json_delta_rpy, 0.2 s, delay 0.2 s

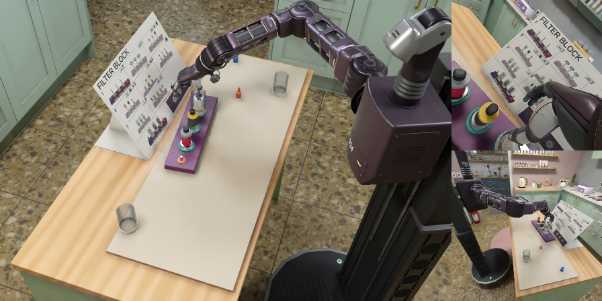R 492 -435 129, 0 0 -100, 98 -21 0, 54, tips 15 5 104, 20 72 105, 5 72 105, -9 34 55, -18 33 50. Base. Camera 563 749 1168, -11 -67 -74, -99 13 4

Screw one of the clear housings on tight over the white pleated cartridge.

{"arm": {"position": {"x": -4.6, "y": -7.9, "z": -13.1}, "rotation": {"roll": -0.1, "pitch": -0.3, "yaw": 4.2}}}
